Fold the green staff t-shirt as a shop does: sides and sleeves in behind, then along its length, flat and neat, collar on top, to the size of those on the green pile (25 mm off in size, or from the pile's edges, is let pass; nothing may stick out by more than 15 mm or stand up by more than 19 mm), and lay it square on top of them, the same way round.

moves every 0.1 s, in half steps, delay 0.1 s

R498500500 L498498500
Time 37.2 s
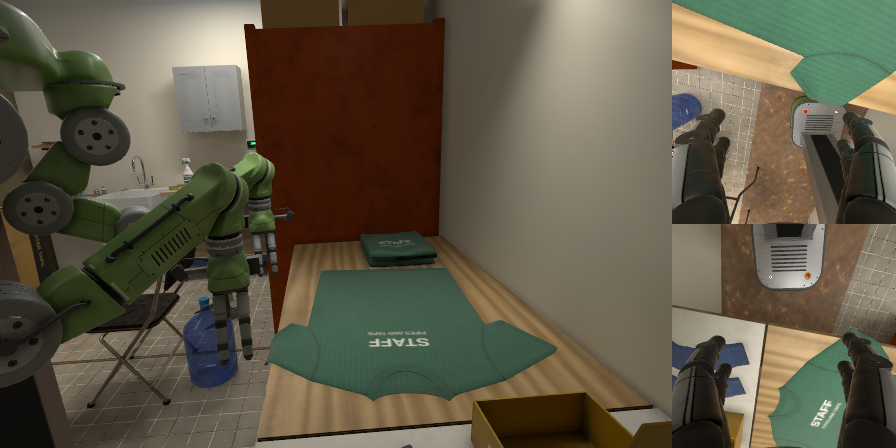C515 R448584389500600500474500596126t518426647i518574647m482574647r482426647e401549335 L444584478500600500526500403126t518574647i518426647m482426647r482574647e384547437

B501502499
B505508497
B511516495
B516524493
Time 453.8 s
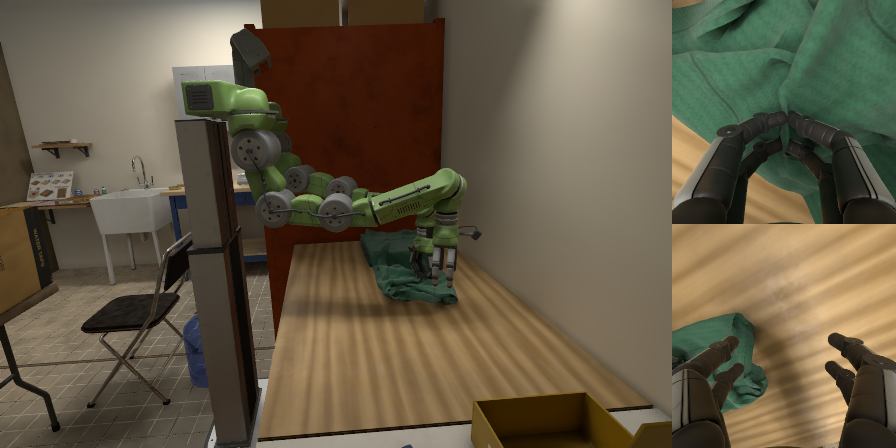C515 R570600479500600500461500408099t518442646i518557647m482558647r482443646e495553489 L572627541500600500436500577000t518508645i518496643m482493645r482507644e501550568

L505502495
L505502497
L502502498
L502500500t500482490i500523487m500527484r500473485
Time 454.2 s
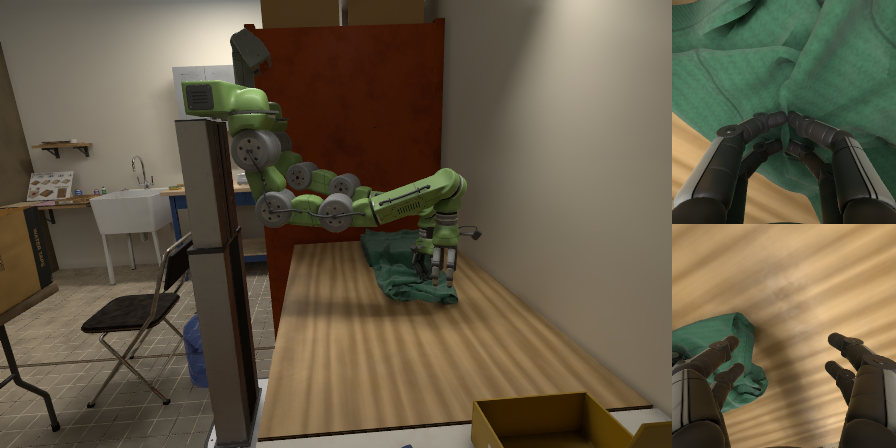C515 R570600479500600500461500408099t518442646i518557647m482558647r482443646e495553489 L574628539500600500436500577000t518508645i518496643m482493645r482507644e504548567

L500502500t500485493i500518491m500522489r500478489
Lt500487494i500516492m500520490r500481490
L496502501t500491496i500510496m500514494r500487494
Lt500499499i500499500m500503498r500498499
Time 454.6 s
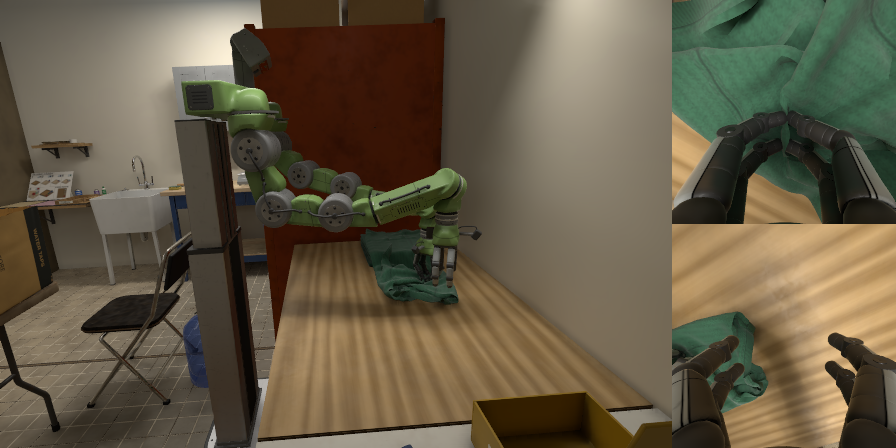C515 R570600479500600500461500408099t518442646i518557647m482558647r482443646e495553489 L574628539500600500436500577000t518509646i518496643m482492645r482507645e504547567

Lt500508501i500488503m500491501r500509502
L498500502t500509501i500486503m500490501r500511502
Lt500509501i500486503m500489502r500512502
Lt500506501i500493502m500495501r500510501
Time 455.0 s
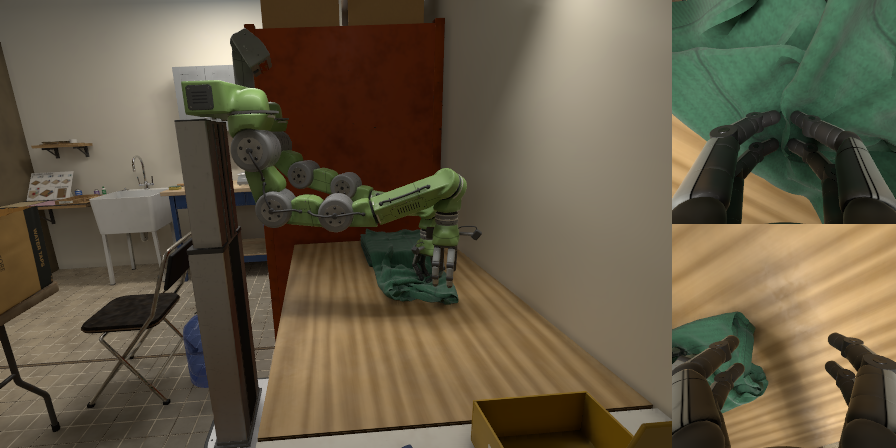C515 R570600479500600500461500408099t518442646i518557647m482558647r482443646e495553489 L575629539500600500436500577019t518517646i518482646m482483646r482517646e505547567

Lt500504501i500498501
L495498503t500506501i500498500m500498500r500507501
hold
Lt500506500i500497499m500496500r500506500
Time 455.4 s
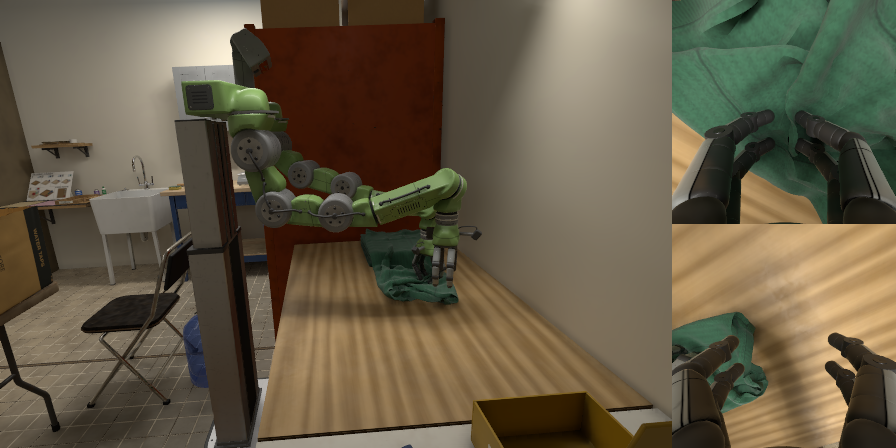C515 R570600479500600500461500408099t518442646i518557647m482558647r482443646e495553489 L575629539500600500436500577026t518522647i518480647m482481647r482523647e504547567

Lt500506500i500497500m500496500r500506500
L498500502t500506500i500496500m500496500
Lt500507500i500495500m500495500r500506500
L496498501t500507500i500495500m500495500r500506500
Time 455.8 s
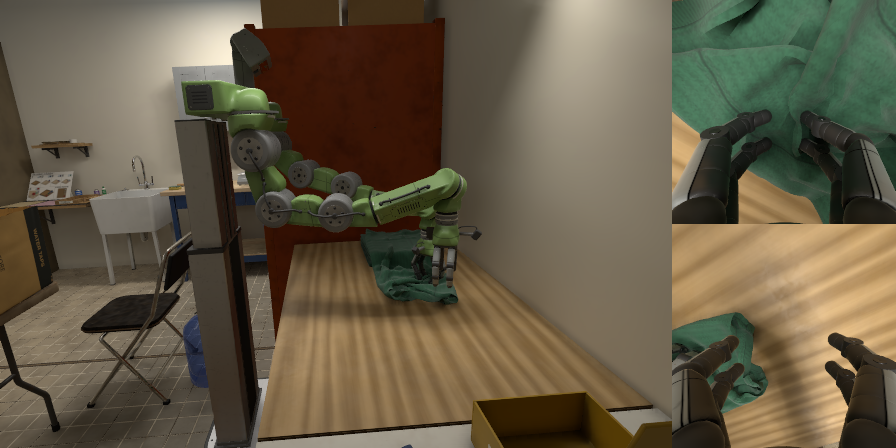C515 R570600479500600500461500408099t518442646i518557647m482558647r482443646e495553489 L575629539500600500436500577034t518527646i518477646m482477647r482528647e505546566

L496500501t500507500i500495500m500495500r500506499
L496498501i500496500m500496500
L494490501500502500500r500503500
L492480500500504500500t500498500i500505499m500505499r500497500
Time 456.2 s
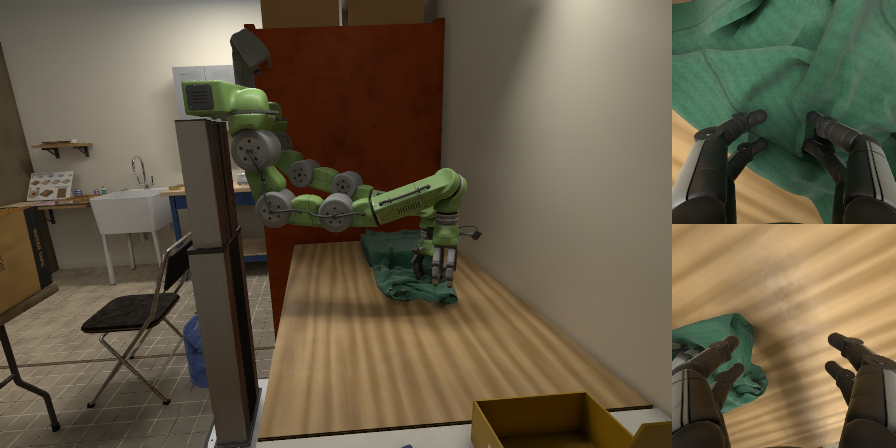C515 R570600479500600500461500408099t518442646i518557647m482558647r482443646e495553489 L575628539500600500436500577045t518533646i518472646m482472647r482533646e505546566

L492468500t500493499i500511498m500511498r500489499
L489458502498504500500t500488498i500517496m500517496r500483497
L487454501500506500500t500499501i500494501m500494501r500500501
L485456501500506500500t500504501i500488502m500488502r500506501e487504501
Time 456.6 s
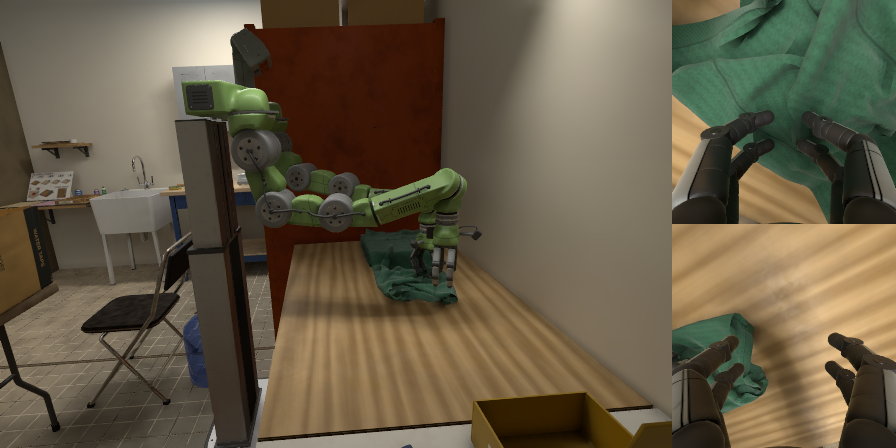C515 R570600479500600500461500408099t518442646i518557647m482558647r482443646e495553489 L573621538500600500439500579024t518524645i518484644m482484644r482521645e502547567

L484462499500512500500t500509501i500483502m500483502r500512502
L482468498500518500500t500501500i500495500m500495500r500503500
L478468497500520500500t500504500i500494500m500494500r500505500
L476468499500520502500
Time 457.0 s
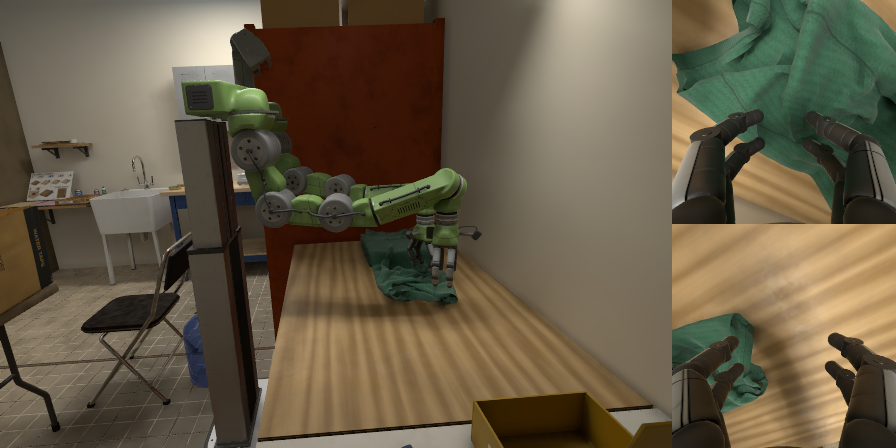C515 R570600479500600500461500408099t518442646i518557647m482558647r482443646e495553489 L570614538501600499448501585045t518531646i518469646m482470646r482531646e498549568

L472470498500522502500t500508500i500492500m500492500r500508500
L470472498500522500500t500502500i500498500m500498500r500503500
L466472497502522500500t500506500i500494500m500494500r500507500
L464472496502522500500t500502500i500497500m500497500r500503500
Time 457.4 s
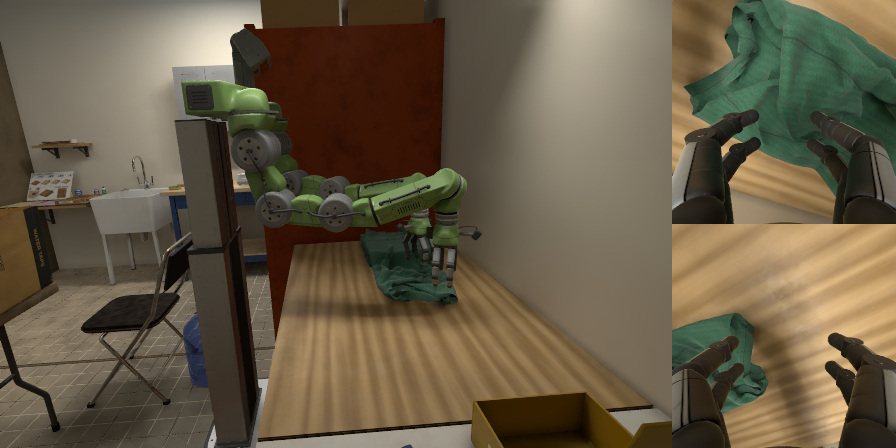C515 R570600479500600500461500408099t518442646i518557647m482558647r482443646e495553489 L564608537501600500462501592056t518536647i518464646m482464646r482536646e493551568

L460472495500522502500t500508500i500492500m500492500r500508500
L456474495500520502500t500502500i500497500m500497500r500502500
L454474494500520502500t500507500i500493500m500493500r500507500
L452476494500522502500t500502500i500498500m500498500r500502500
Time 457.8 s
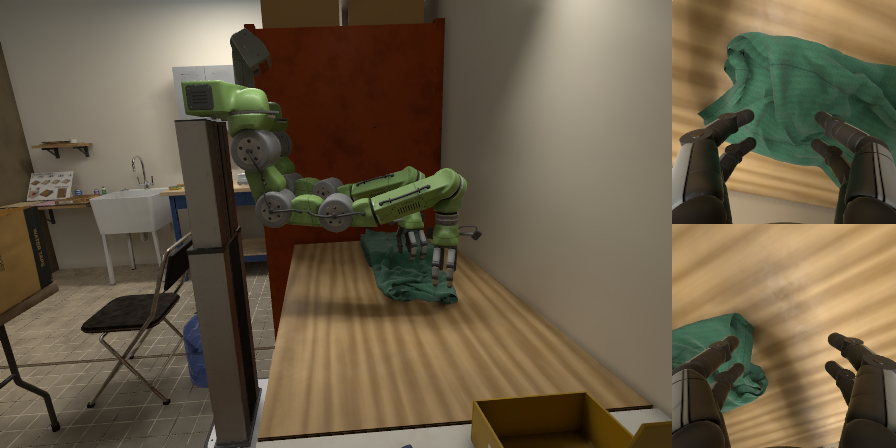C515 R570600479500600500461500408099t518442646i518557647m482558647r482443646e495553489 L556602535501600499477501597068t518542647i518458646m482458646r482542646e486552569

L452476494502522500500t500507500i500492500m500492500r500508500
L450478493502520500500t500502500i500498500m500498500r500502500
L455480492500518502500t500507500i500493500m500493500r500507500
L462486496500514502500t500502500i500498500m500498500r500502500
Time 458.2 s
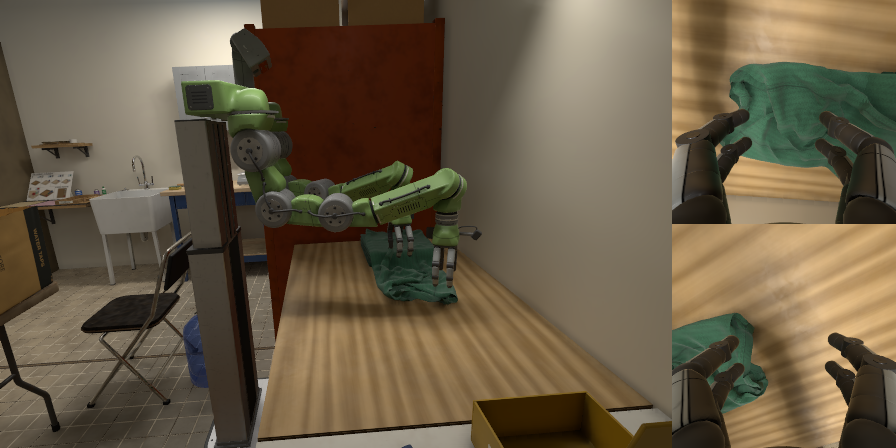C515 R570600479500600500461500408099t518442646i518557647m482558647r482443646e495553489 L546598534501600499491501600078t518547647i518453647m482453647r482547646e479553570

L472490498500510502500t500506500i500494500m500494500r500506500
L482494498500506502500
Lt500503500
L496500501
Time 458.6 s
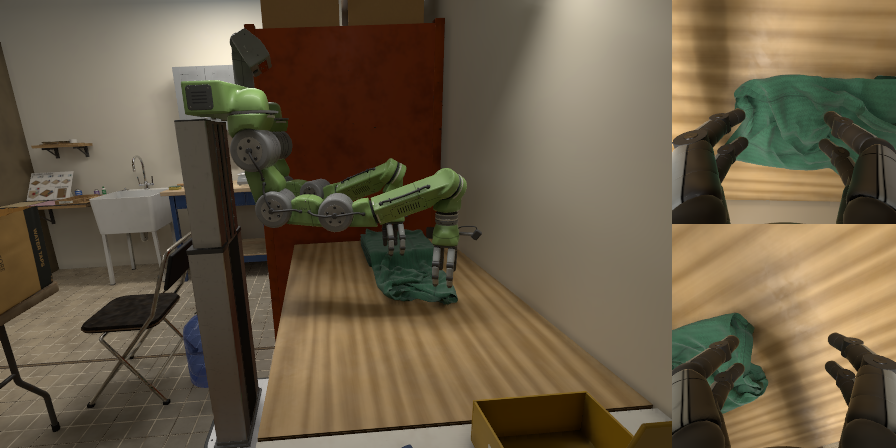C515 R570600479500600500461500408099t518442646i518557647m482558647r482443646e495553489 L542596533500600499497501600089t518553647i518448647m482448647r482553647e477552571

hold
hold
R498496500 L498498498
R501496494 L497500493500502500500
R507496487 L498504483500506500500
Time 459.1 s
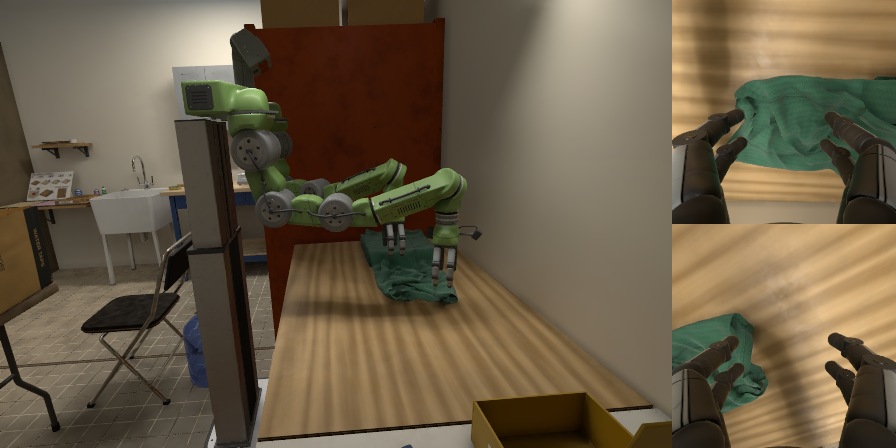C515 R571600479500600500461500408099t518442646i518557647m482558647r482443646e495553488 L542596532500600499497501600089t518553647i518447647m482447647r482553647e477552570

R510496480 L497508475500508500500
R515494470 L499512465500510500500
R518494465 L498518461500512500500
R520492463 L499522459500514498500
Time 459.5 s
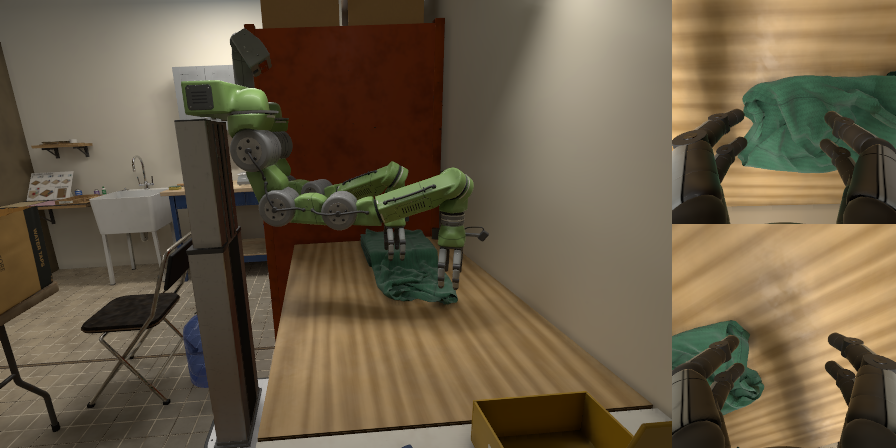C515 R574599473500600500461500408099t518442646i518557647m482558647r482443646e499551486 L542599525499600500504500600089t518553647i518447647m482447647r482553647e479553566

R523492462 L496528460498514498500
R523492462 L497532467498514500500
R521492461 L496536471500514500500
R520492463 L498538473500514498500
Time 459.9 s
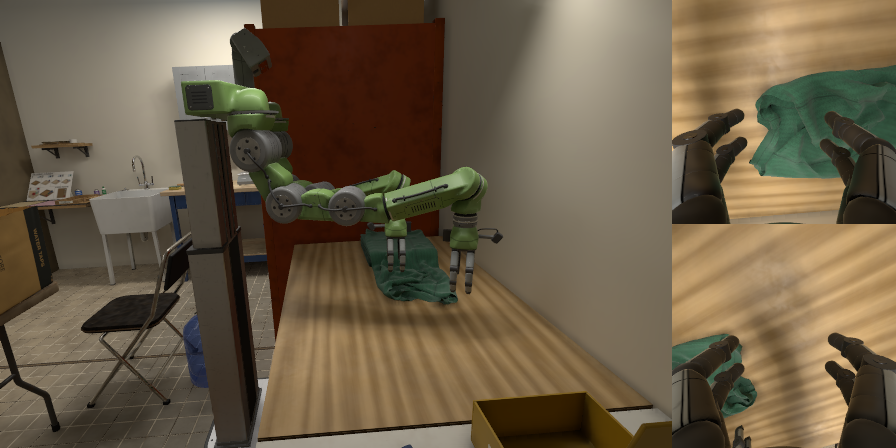C515 R579598464500600500461500408099t518442646i518557647m482558647r482443646e504547481 L542606518499600500514500599089t518553647i518447647m482447647r482553647e480555562

R521492461 L497540475498512498500
R523492462 L496542481498510500500
R521492461 L497544485498508500500
R520492463 L497552487
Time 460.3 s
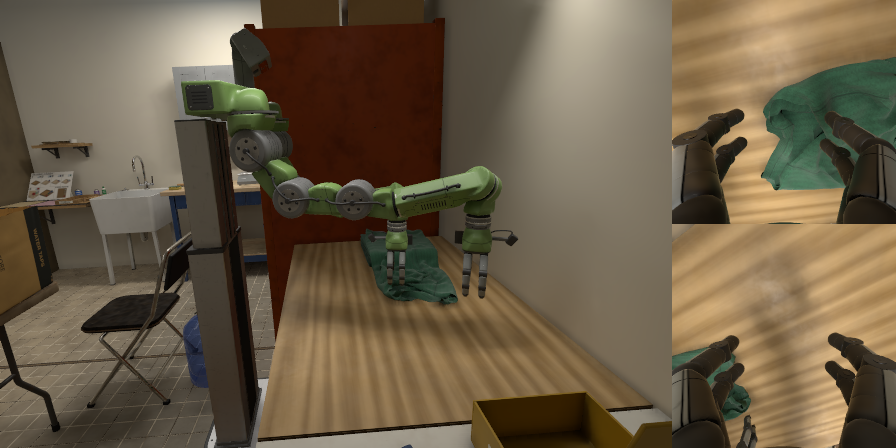C515 R584597456500600500461500408099t518442646i518557647m482558647r482443646e510541476 L542616513499600500522500598090t518553647i518447647m482447647r482553647e481558560

R520492465 L498556489
R517492469 L495554493
R514494474 L497544495
R507496485 L496530499
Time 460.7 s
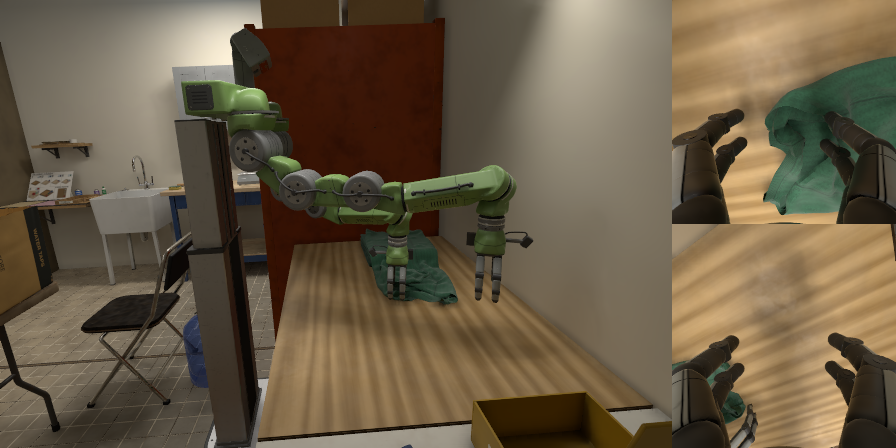C515 R588597449500600500461500408099t518442646i518557647m482558647r482443646e514535472 L542627511499600500523500597090t518553647i518447647m482447647r482553647e481561558

R502494492 L498516500
R498496498 L497506497
Re504494499 L495502497e501510496
L494502490
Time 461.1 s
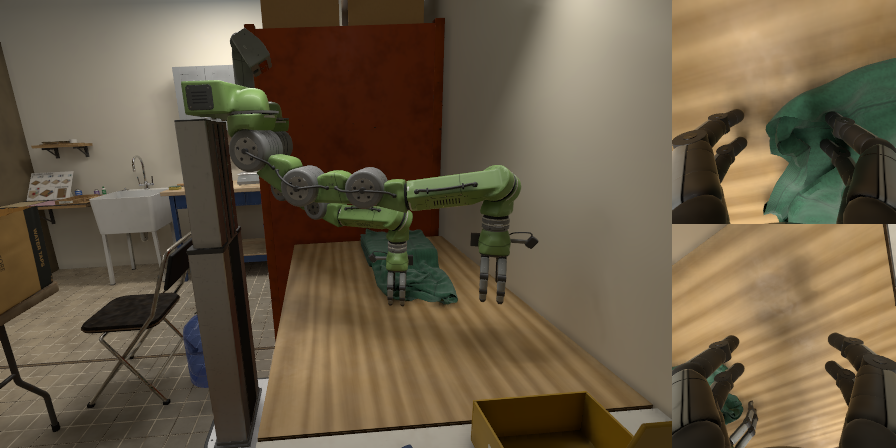C515 R589596447500600500461500408099t518442646i518557647m482558647r482443646e515534472 L542629510500600500522500597091t518554646i518447647m482447647r482553647e481562558

L493500486
L492500482
L490500481t500497500
L490500481
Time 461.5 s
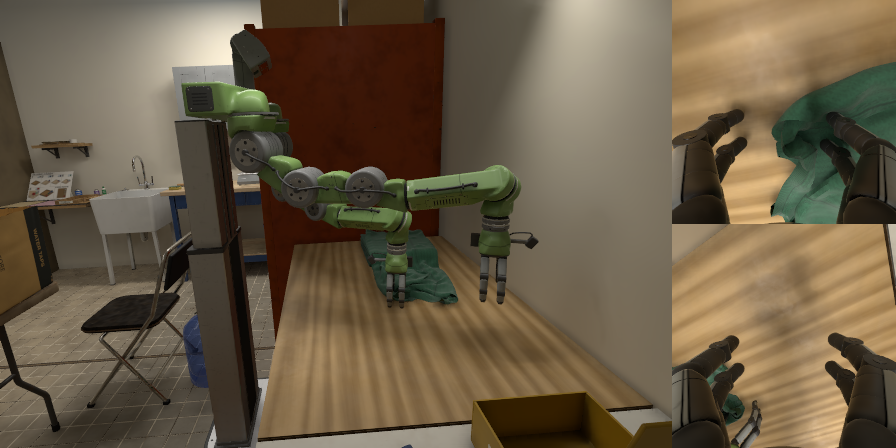C515 R589596447500600500461500408099t518442646i518557647m482558647r482443646e515534472 L540629506500600500522500597091t518555646i518447647m482447647r482553647e481562556

L491500484
L494498482
L492498482
L492500482t501498501
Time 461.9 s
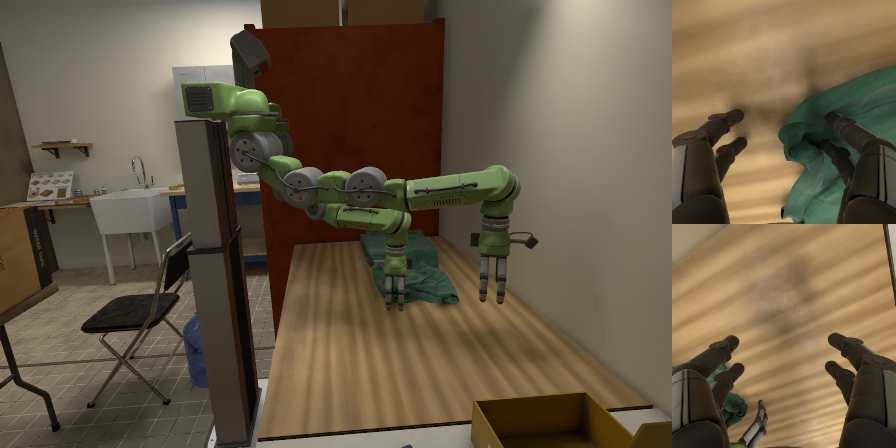C515 R589596447500600500461500408099t518442646i518557647m482558647r482443646e515534472 L539629502500600500522500597090t518553646i518447647m482447647r482553647e481560554

L492498482
L492498482
L491500484
L492498482t500498500
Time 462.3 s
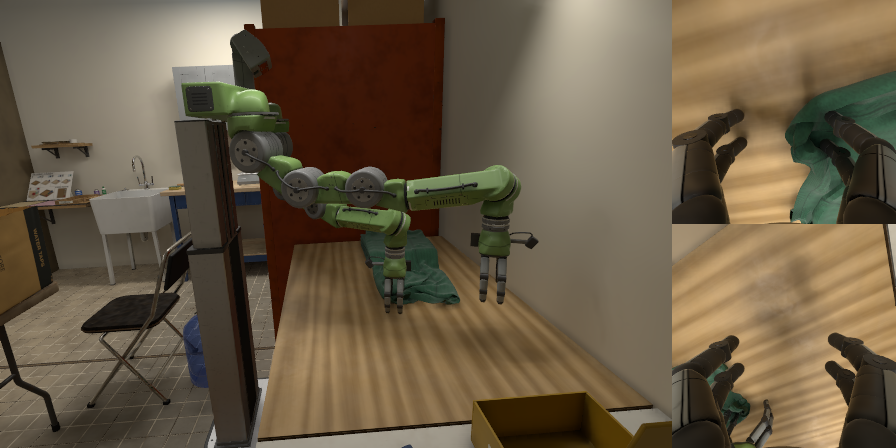C515 R589596447500600500461500408099t518442646i518557647m482558647r482443646e515534472 L538629498500600500523500597090t519553647i518447647m482447647r482553647e481559551

L491498484
L492500488t499497500
L495500493
hold
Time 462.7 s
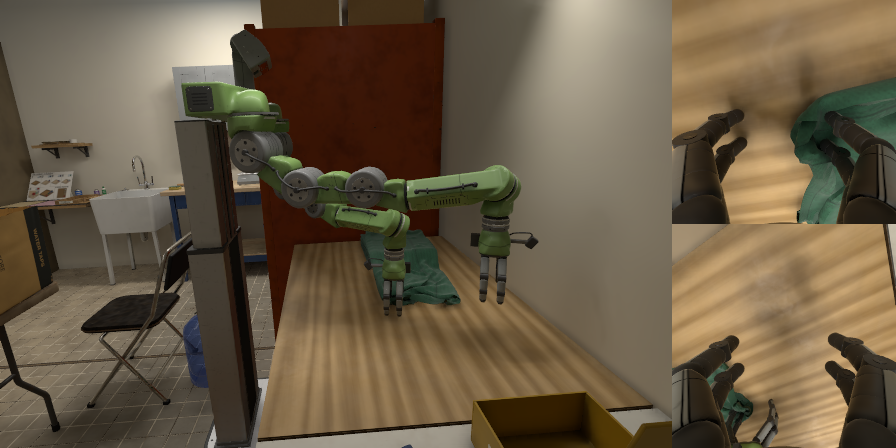C515 R589596447500600500461500408099t518442646i518557647m482558647r482443646e515534472 L537629495500600500523500597089t518553647i518447647m482447647r482553647e482558549

hold
Lt500498500
hold
L498498502
L498494502
L498490502i500501500m500501500r500499500
L498480502t500495500i500507500m500506500r500493500
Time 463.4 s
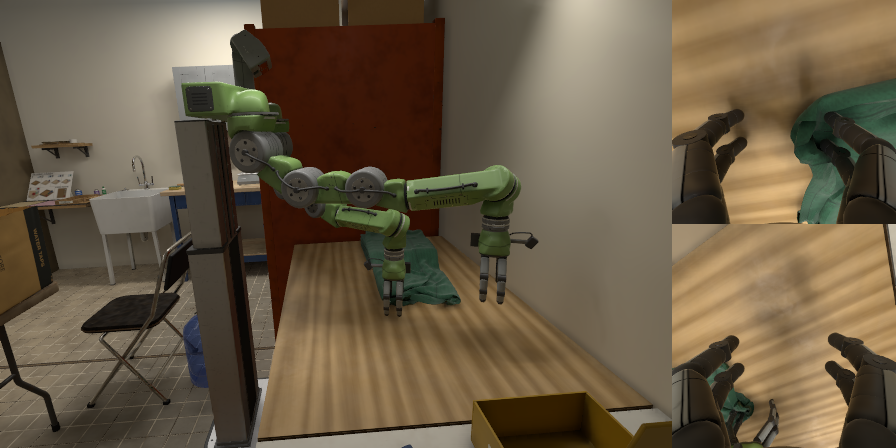C515 R589596447500600500461500408099t518442646i518557647m482558647r482443646e515534472 L537629495500600500522500597089t518552647i518447647m482447647r482553647e481558549

L499472504500498500500t500492500i500513500m500513500r500487500
L499468506t500486499i500522499m500522499r500478499
L501470506t500482498i500525497m500526497r500475497
L501474506500498500500t500503500i500494500m500494500r500506500
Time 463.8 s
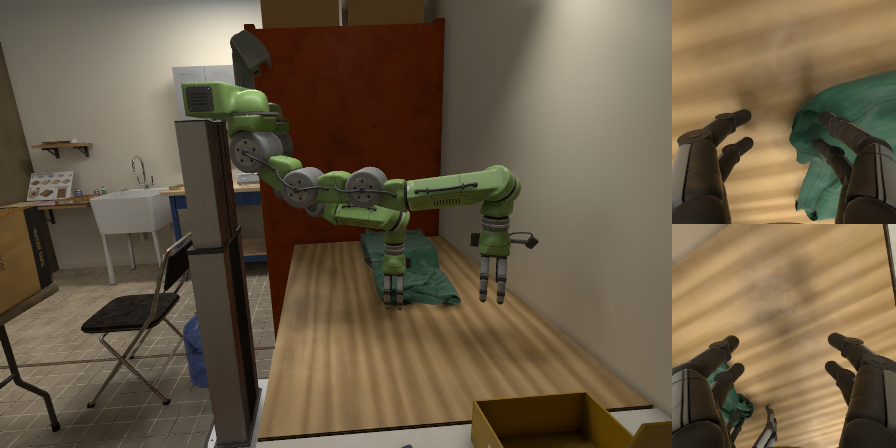C515 R589596447500600500461500408099t518442646i518557647m482558647r482443646e515534472 L537624495500600500522500598062t518541646i518463646m482463646r482537646e481556550

L500478508i500491501m500491501r500509501
L499484512500498500500t500507501
L501488516500498500500t500495500i500501500m500501500r500499500
L501488523500498500500
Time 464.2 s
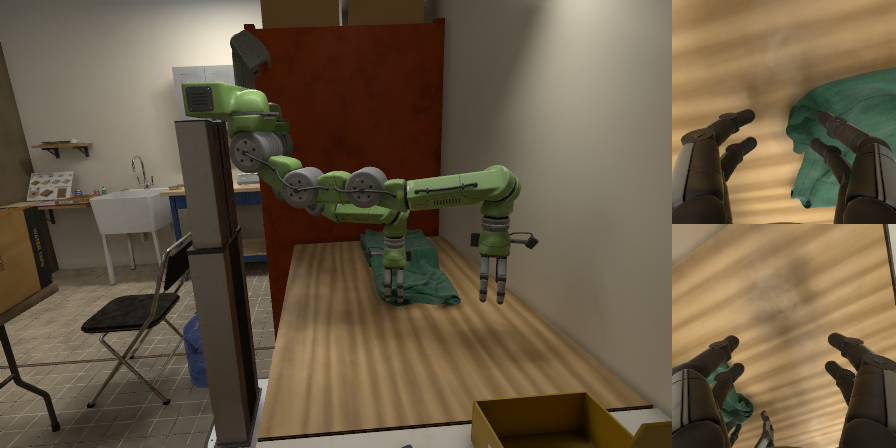C515 R589596447500600500461500408099t518442646i518557647m482558647r482443646e515534472 L538620497500600500520500598070t518544647i518459647m482459647r482542647e481556551

L500490529500498500500t500498500i500503500m500503500r500497500
L499492533500498500500t500496500i500505500m500505500r500495500
L499492535t500494500i500505500m500505500r500492500
L501492535500498500500t500490500i500505500m500505500r500495500
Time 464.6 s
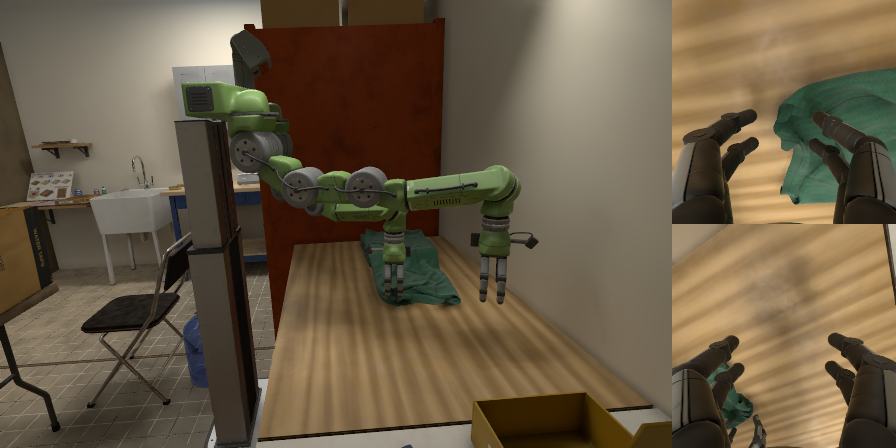C515 R589596447500600500461500408099t518442646i518557647m482558647r482443646e515534472 L538618503500600499519501598059t518538647i518463647m482463647r482537647e480558555

L501496535t500494500i500507500m500507500r500494500
L501498533500498500500t500495500i500510500m500506500r500495500
L502500531498496502500t500495500i500507500m500507500r500492500
L501504533494496501500t500495500i500505500m500505500r500495500
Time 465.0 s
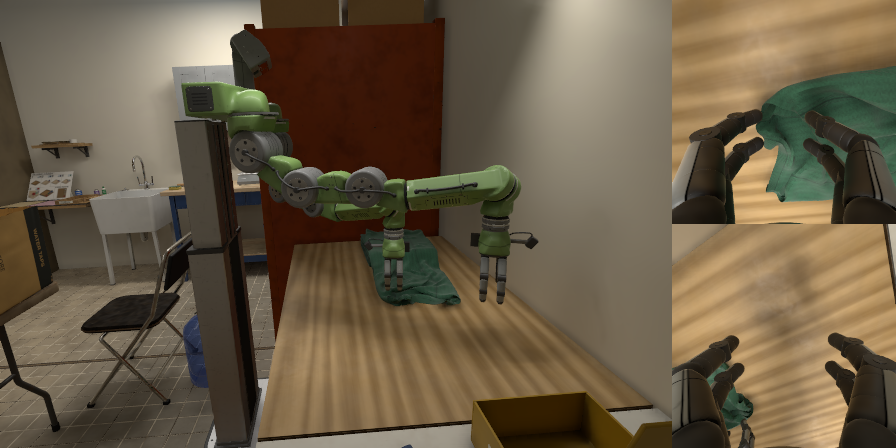C515 R589596447500600500461500408099t518442646i518557647m482558647r482443646e515534472 L539618509500600499517501598042t518530647i518471647m482470647r482530647e479560559

L501510535492496500500t500493500i500505500m500507500r500493500
L501514533491498502500i500505500r500495500
L500516529491498502500t500495500i500505500m500506500r500495500
L500518518494498501500t500495500i500505500m500506500r500495500
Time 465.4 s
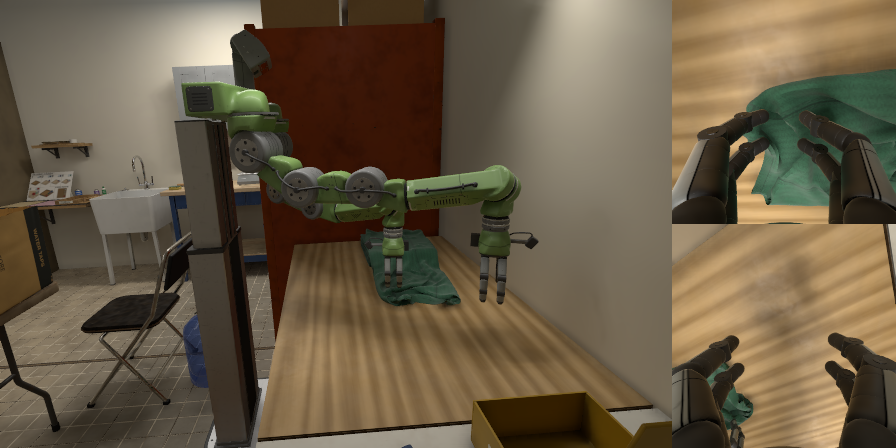C515 R589596447500600500461500408099t518442646i518557647m482558647r482443646e515534472 L540620516499600493515507599029t518522647i518477647m482477647r482523647e477563565

L500520510t500495500i500505500m500506500r500495500
L497522503498498500500t500496500i500505500m500505500r500495500
L498524502t500495498i500508497m500508497r500492497
L498524500t500499500i500502500m500502500r500498500
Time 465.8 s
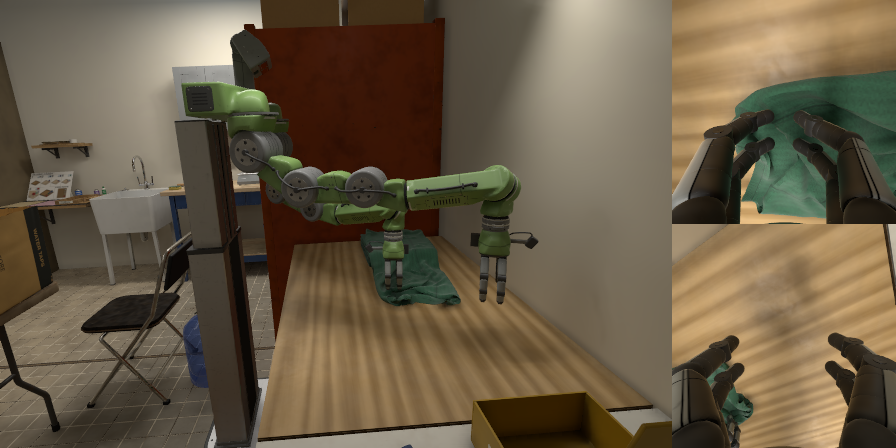C515 R589596447500600500461500408099t518442646i518557647m482558647r482443646e515534472 L540625517499600491514510599018t518517647i518483647m482483647r482517647e476566566

L498522498
L497516497m500499501
L497510497t500498499i500502499m500503499r500498499
L497506495502500500500t500499499i500501499m500502499r500499499
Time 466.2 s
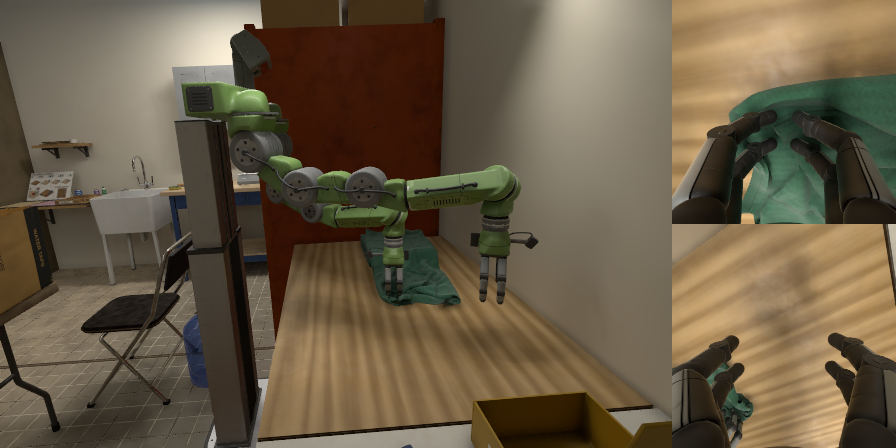C515 R589596447500600500461500408099t518442646i518557647m482558647r482443646e515534472 L540629516499600491513509599016t518516646i518484646m482485647r482516646e476566566

L497504495504500501500t500502500i500498500m500498500r500502500
L497502495504500499500t500506501i500494501m500493501r500506501
L497502495t500505501m500494501
L497502495502500500500t500508501i500490501m500492500r500509501
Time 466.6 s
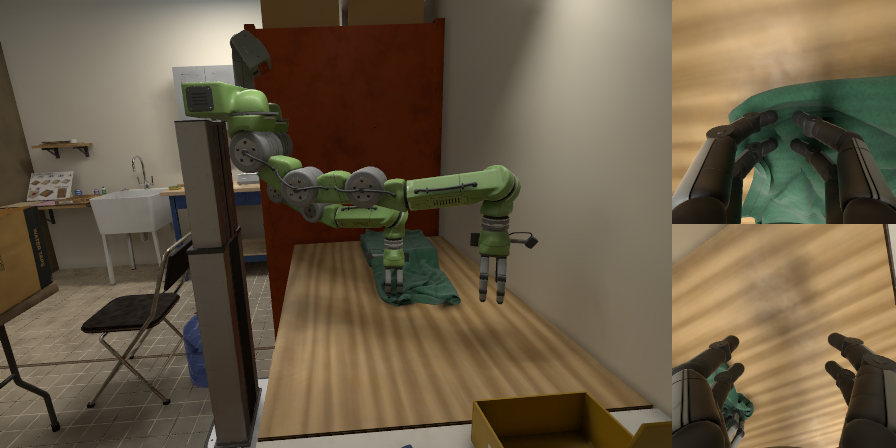C515 R589596447500600500461500408099t518442646i518557647m482558647r482443646e515534472 L540629515499600493514507599019t518518646i518483646m482483646r482517646e477566564

L497502495502500500500t500506501i500493501m500496500r500507501
L495502495502500500500t500510500i500489500m500494500r500511501
L495502497502500498500t500507500i500493500m500497500r500508501
L497502497t500510500i500490500m500494500r500512501
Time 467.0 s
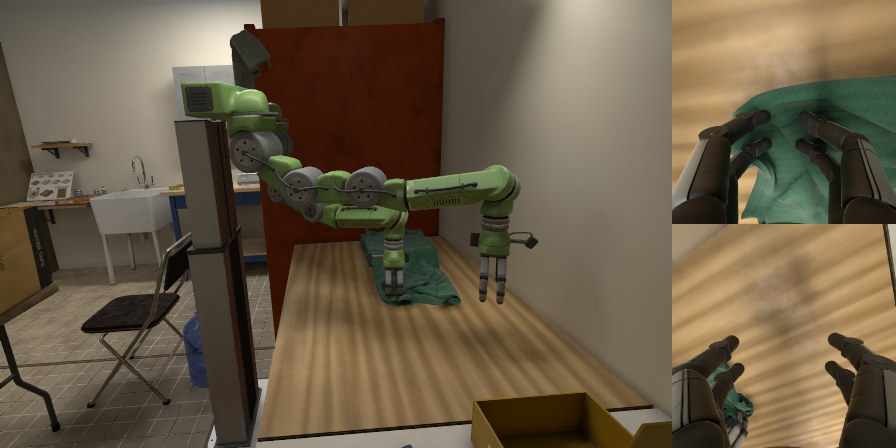C515 R589596447500600500461500408099t518442646i518557647m482558647r482443646e515534472 L540629514499600495514505599035t518526646i518474646m482477646r482524646e477565563

L497502497502500500500i500492500
L497502497502500500500t500509500i500490500m500494500r500513501
L497504497502500500500t500508500i500491500m500494500r500513501
L497504497502500500500t500507500i500492500m500495500r500512500
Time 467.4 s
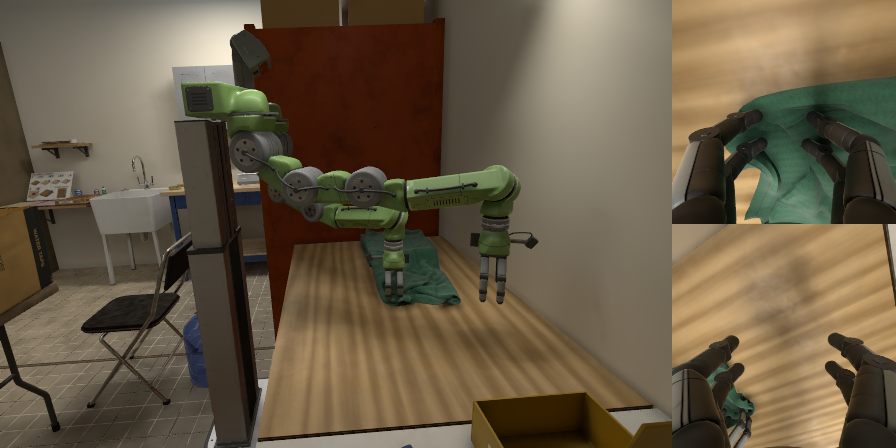C515 R589596447500600500461500408099t518442646i518557647m482558647r482443646e515534472 L539629512500600496514504599053t518535646i518466646m482471647r482532646e478564562

L497502497t500507500i500491500m500494500r500513500
L497502497r500512500
L497502497500500500500t500505500i500497500m500494500r500512500
L497502497i500502500
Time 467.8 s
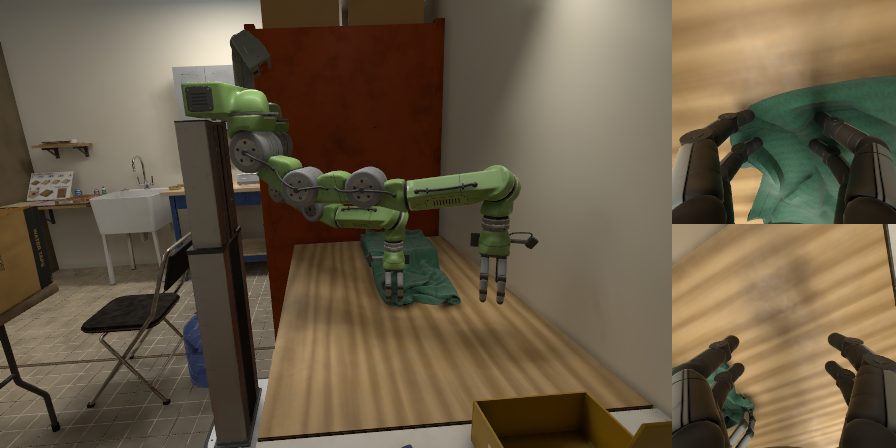C515 R589596447500600500461500408099t518442646i518557647m482558647r482443646e515534472 L539629511500600497514503599069t518542646i518457646m482466646r482541646e478564561

L497502497502500500500t500503500i500501500m500502500r500506500
L497502497t501500500i500501500m500501500r500501501
L497502497t500499500i500499500m500496500
L497502497i500498500m500491500r500499501
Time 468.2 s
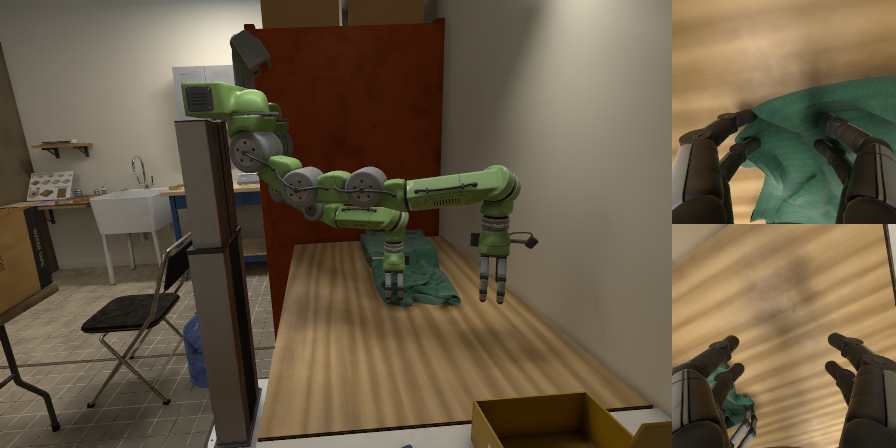C515 R589596447500600500461500408099t518442646i518557647m482558647r482443646e515534472 L539629510500600499514501599071t519545646i518458646m482465646r482545646e479563559

L497502497t499500500i500496500m500489500r500500501
L495502495t500502500i500496500m500488500r500501500
L495502495500500500500m500490500
L495504495t500504501i500496501m500489500r500504501
